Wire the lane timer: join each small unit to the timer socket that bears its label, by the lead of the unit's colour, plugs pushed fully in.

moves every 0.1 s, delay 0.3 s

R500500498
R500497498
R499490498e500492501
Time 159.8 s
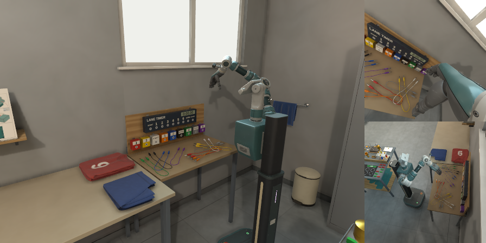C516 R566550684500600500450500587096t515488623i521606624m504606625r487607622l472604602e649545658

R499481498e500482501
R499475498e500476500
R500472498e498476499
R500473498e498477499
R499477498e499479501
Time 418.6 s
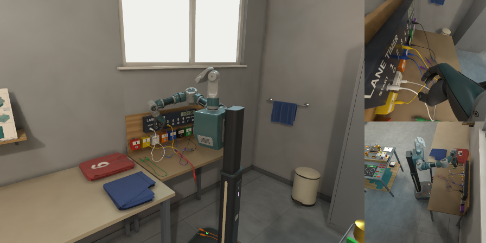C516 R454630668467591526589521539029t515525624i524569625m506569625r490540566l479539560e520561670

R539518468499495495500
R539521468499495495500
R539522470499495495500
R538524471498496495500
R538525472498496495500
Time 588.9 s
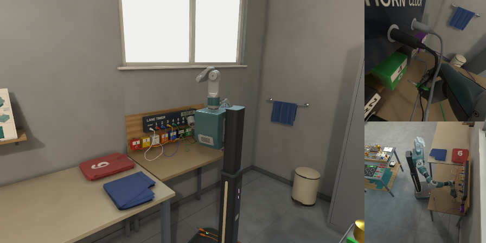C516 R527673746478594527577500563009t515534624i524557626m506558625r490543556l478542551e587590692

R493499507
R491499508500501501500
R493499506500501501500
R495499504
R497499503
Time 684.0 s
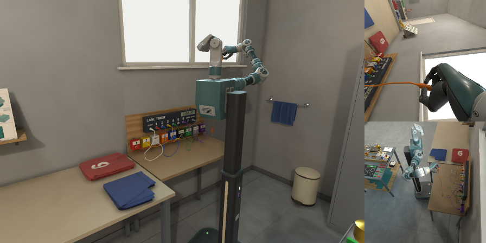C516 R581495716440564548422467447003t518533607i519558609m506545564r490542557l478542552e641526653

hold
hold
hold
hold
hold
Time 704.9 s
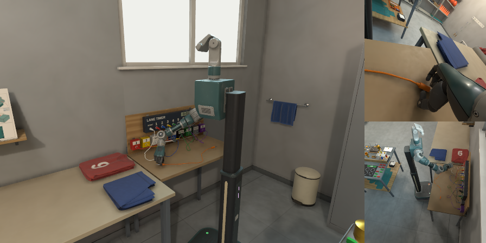C516 R461688624500600500489500401018t518524607i517570608m506544574r490540565l478539559e531599660

R510467507
R506483503
hold
hold
hold
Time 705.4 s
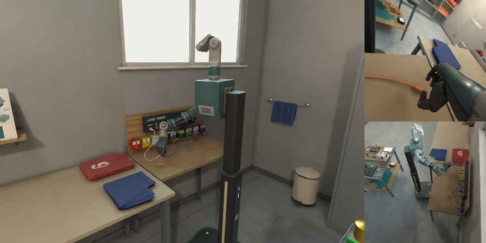C516 R466670628499600500489500401018t517524606i517570608m506544574r490540566l479539560e537591671

hold
hold
R501500498
hold
hold
hold
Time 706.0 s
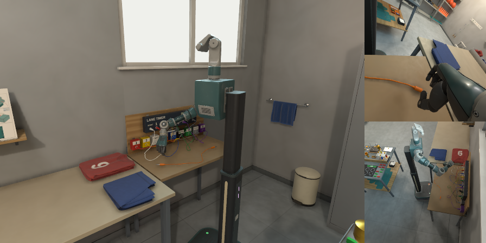C516 R466670627500600500489500401018t517524606i517570608m506544574r490540566l479539560e537592671

Rt500500501i500501501m500500501
Rt501495509i500508510m499500512
Rt501482517i501522517m498509532
Rt501471516i504530514m499537547
Rt499470508i506526505m501560538
Rt499481501i506513500m502547519
Rt498491498i504505499m502528502
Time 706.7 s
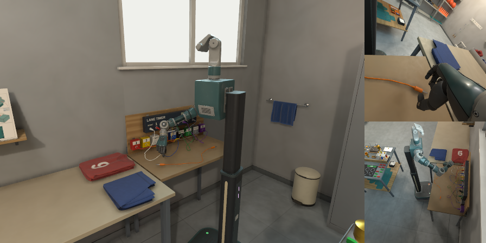C516 R466670627500600500489500401049t518508622i518592625m505553606r490540566l479539560e537592671

Rt498497499m500511499
Rm500507500
hold
hold
hold
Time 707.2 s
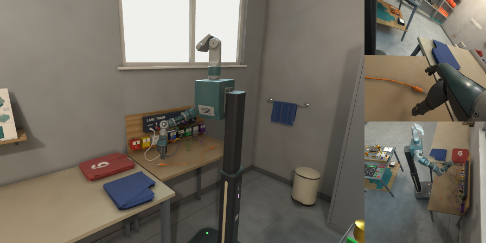C516 R466670627500600500489500401096t515488623i524606624m506605625r490540566l479539560e537592671

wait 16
R509496506t500507501i500495501m500498500
R518493513500499500500t500513501i500490501m500492500
R529490522500497499500t500516501i500486501m500488500
R535488527500495499500t500513500i500488500m500488500
R538488530500492499500t500513500i500489500m500488500
R538490530500491499500t500514500i500489500m500488500
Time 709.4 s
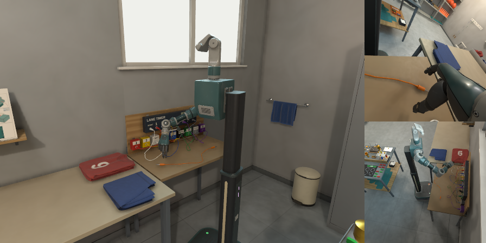C516 R472668633500600500491500400083t515500624i524595626m506599625r490540566l479539560e544589676

R538491529500490499500t500514500i500489500m500488500
R538492530500490499500t500512500i500489500m500488500
R539493530500490498500t500509500i500488500m500488500
R539495530500490498500t500501500i500494500m500488500
R539496530500490498500t500501500i500494500m500495500
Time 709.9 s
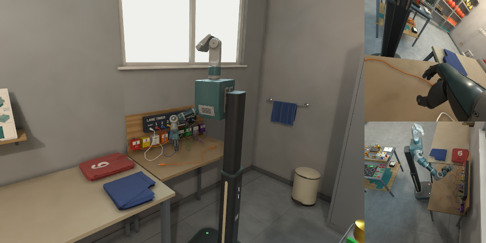C516 R492663649501600500507500400045t515519624i524578626m506581625r490540566l479539560e559583684

R539497530501490499500t500499500i500499500m500498500
R539498530501490499500t500505499i500496499m500499499r500500499l500500499
R539499530501490498500t500501500i500499500m500497500r499500500l501500500
R539500530500490498500t500502500i500498500m500498500r499500500
R539501530500490499500t501509498i499495499m500495499r500500498l500500498
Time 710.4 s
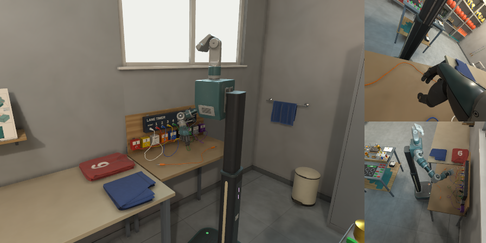C516 R513661666503600501525500403032t515523624i524569625m506571625r490540566l478539560e573577687

R540503530501490499500t500501500i500499500m500499500r501500500l500501500
R540504530501490498500i500501500l500500501
R539506529501490498500m500502501l500500501
R538508529501490499500i500502500
R538511529501490499500
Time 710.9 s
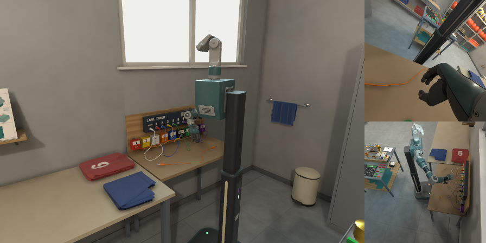C516 R533662682505600502542500409025t515527624i523566625m506567625r490540565l479539559e583572688

R538513528501490499500e506497500
R537517527501490499500
R534520526501491499500
R528520520501492499500
R520517514501493499500
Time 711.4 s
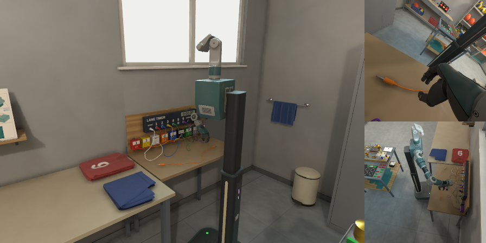C516 R553669698506600504557500418028t515525624i524568625m506568626r491540566l478539559e588570688

R510510507
R503503501
hold
hold
hold
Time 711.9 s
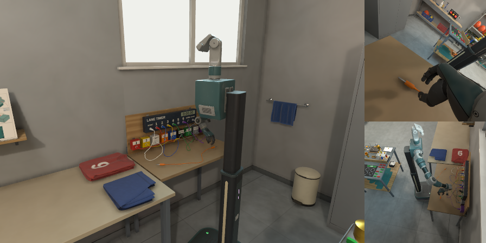C516 R562676706507600505565500424028t515525624i524568625m506568626r491540566l478539559e588573687

hold
hold
R499498499
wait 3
R507505502500501500500t500502500m500498499
R513511505500502500500t501508499i500497500m500496499r499500499l501500499
R516517507500503500500t500502500i500499500m500498500r499500500l501500500
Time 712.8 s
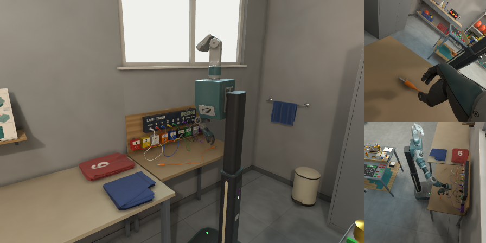C516 R561676706507600506565500424028t515525624i524568625m506568626r491540566l478539559e588573687

R514519506500503501500t500499500m500501500
R510518504500503501500r500500501
R505516501500503500500
R501512499501502500500
R501507498501501500500
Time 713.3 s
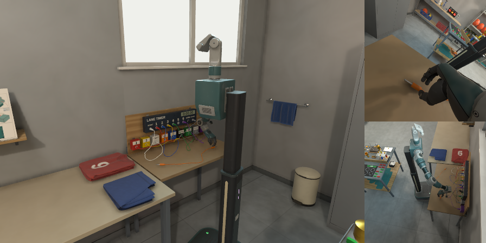C516 R568683709507600505562500421024t515528624i524567625m506567625r490540565l479539559e586578686

R501502499
hold
Rm500500501
hold
hold
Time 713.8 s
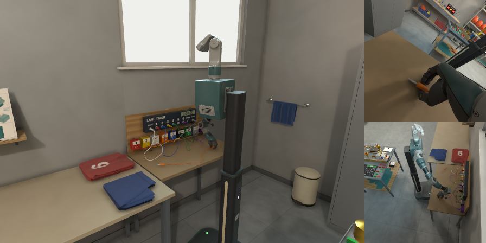C516 R568688709507600505559500420026t515527624i524567625m506567624r490540566l479539559e584581685

R500500499500501500500t500504500i500496500m500496500
R501500499499501499500
R501501499499501499500i500496500m500496500
R500501499499501499500t500503500i500495500m500496500
hold
Rt500503500i500495500m500496500
Rt500503500i500495500m500496500
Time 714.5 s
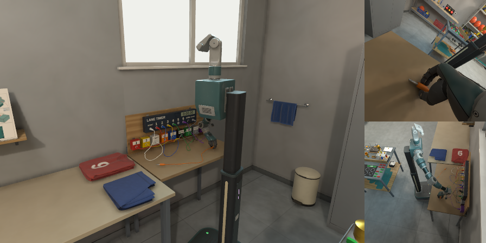C516 R568688710508600504558499419018t515530624i524563625m506563625r490540566l479539559e583582684

R501502497t500504500i500495500
Rt500501500i500499500m500501500
Rt501508498i499497499m500498499r500500499l500500499
Rt501516495i498494497m500495497r500500497l500500497
Rt502520493i498491496m500492496
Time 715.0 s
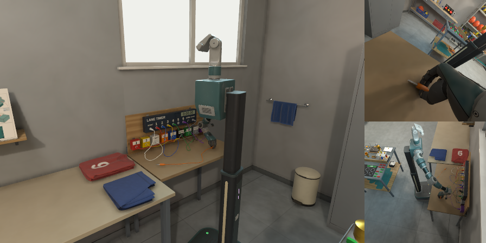C516 R568688710508600504558498418012t515531625i524557626m506559625r490540566l479539559e582582684

R501500497500499500500r500500497
R500491497501495500500t502519494i499490497m499492497r500500497l501501498
R500479498502490500500l501501498
R498466498503486500500r500500497l501501498
R497460498504483500500i498490496r500500497l500500498
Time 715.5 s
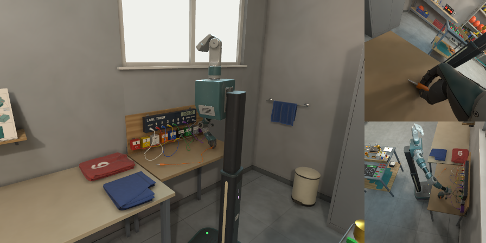C516 R568688710508600504559499419010t515533624i523557625m507558624r490540563l479539557e584580685

R495457498505482500500
R493457498504482500500r500501497l500500498
R490459498504482501500
R487460498504482501500
R484461498504482501500r500501499l500501499
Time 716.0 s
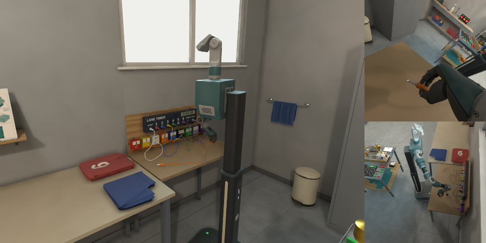C516 R566669709505599513579504438010t515533624i524557625m506558625r490540559l479540553e595566687

R481463498504482501500
R477466498504483502500
R474468499504483502500r499502499l500501499
R470472500504482502500
R468476500503482502500
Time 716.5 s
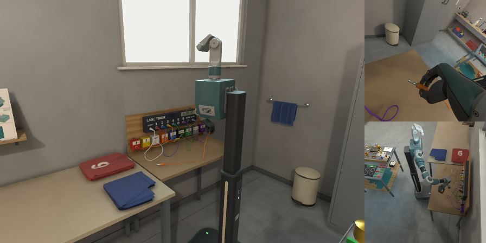C516 R558649709497598520594509467010t515533624i524557625m506558625r490541557l478541552e600558687

R464480500503482503500e487497505
R463484501503482503500e483496506
R461489502503482503500e482498506
R461493504503482504500e482504504
R460497506503482504500e482503504
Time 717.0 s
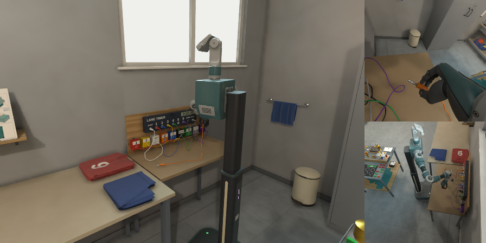C516 R541636710486596523599515499010t515533624i524557625m506558625r490543556l478542551e595556690

R461501508502482504500e481505503
R462504511502482504500e481504503
R464508513502482504500
R465510517502482505500
R469513519501483505500
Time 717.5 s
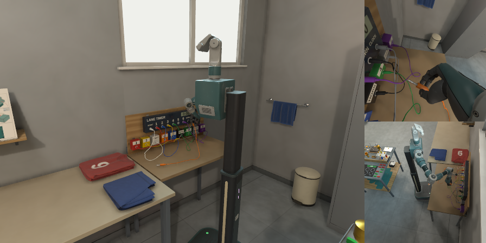C516 R518635714472594520591520535010t515533624i524557625m506558625r490543556l478542551e584558692

R477512518501485504500
R485510515501488503500
R492505508500493502500
hold
R500499499
